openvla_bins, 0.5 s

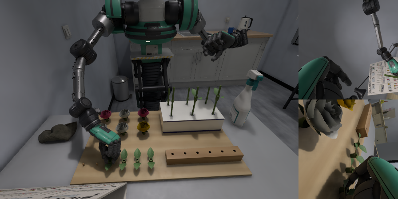R -143 224 510, 0 100 2, 100 1 -6, 2, tips 15 34 124, 16 58 125, 7 44 72, -10 40 64, -21 39 57. L 248 -177 565, -44 81 -40, 84 52 13, 10, tips 15 -29 124, 15 -65 125, 6 -43 74, -10 -40 66, -22 -39 59. Base. Camera 1272, -3 -84 -54

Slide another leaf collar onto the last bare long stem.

132 64 119 128 128 128 0 127 125 129 127 131 130 128 128 125 128 129 126 128 129 126 128 128 128 128 128 128 26 128 128 128 128 128 128 128 128 128 128 128 128 128 128 128 128 128 128
